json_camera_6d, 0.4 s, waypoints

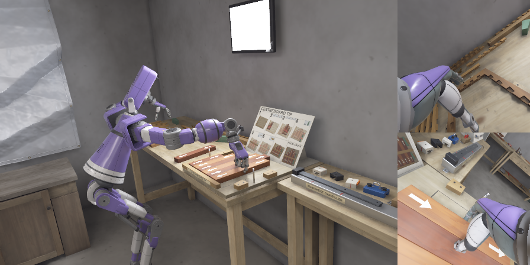R 215 177 1624, -3 87 48, 51 43 -75, 36, tips 15 12 125, 15 83 125, 6 44 74, -10 40 66. L -279 -115 2442, 10 95 28, -87 22 -45, 96, tips 15 12 123, 21 -106 124, 4 -106 125, -13 -107 122. Base. Camera 703, -10 -95 -28
{"right": {"position": [0.215, 0.177, 1.624], "rotation": [0.861, -0.226, 0.455, 0.508, 0.429, -0.747], "gripper": 0.036, "thumb": [0.015, 0.012, 0.125], "index": [0.015, 0.083, 0.125], "middle": [0.006, 0.044, 0.074], "ring": [-0.010, 0.040, 0.066]}, "left": {"position": [-0.279, -0.115, 2.442], "rotation": [0.491, 0.199, -0.848, -0.866, 0.223, -0.448], "gripper": 0.096, "thumb": [0.015, 0.012, 0.123], "index": [0.021, -0.106, 0.124], "middle": [0.004, -0.106, 0.125], "ring": [-0.013, -0.107, 0.122]}, "base": [0.000, 0.000, 0.000]}

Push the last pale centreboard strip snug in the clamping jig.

{"right": {"position": [0.211, 0.139, 1.612], "rotation": [0.861, -0.226, 0.455, 0.507, 0.429, -0.747], "gripper": 0.034, "thumb": [0.014, 0.012, 0.125], "index": [0.015, 0.079, 0.125], "middle": [0.006, 0.044, 0.074], "ring": [-0.010, 0.040, 0.066]}, "left": {"position": [-0.278, -0.115, 2.442], "rotation": [0.490, 0.198, -0.849, -0.866, 0.223, -0.448], "gripper": 0.096, "thumb": [0.015, 0.012, 0.123], "index": [0.021, -0.106, 0.124], "middle": [0.004, -0.106, 0.125], "ring": [-0.013, -0.107, 0.122]}, "base": [0.000, 0.000, 0.000]}
